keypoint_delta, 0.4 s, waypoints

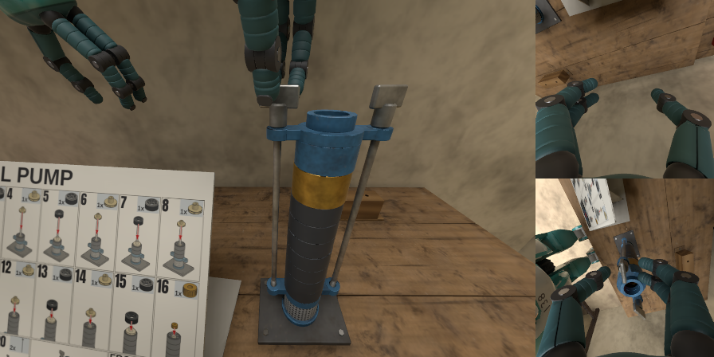R 8 -1 167, -1 100 0, 28 0 96, 38, tips 0 -28 146, 12 27 146, -12 27 147. L -242 19 303, 15 93 35, -93 1 37, 74, tips 0 46 145, 12 -45 146, -12 -45 147. Base. Head 0 29. Camera 352, 0 48 88, 100 0 0

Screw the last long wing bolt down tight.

R500499499503500511498500490t500505500i500495500m500495500 L500500500497499501505499498t500500500i500500500m500500500 B500500500
